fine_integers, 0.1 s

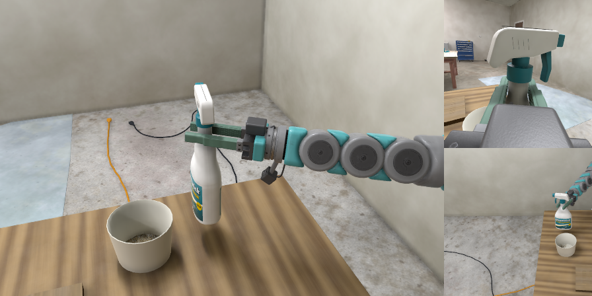R 671 -83 1086, 99 -12 5, -12 -99 -2, 31. Camera 570 597 1483, 6 -84 -53, -100 -7 0
67067,-8327,108579,21065,-1478,22196,3059

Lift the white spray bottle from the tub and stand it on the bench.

66926,-8480,104574,21126,-1617,22106,0
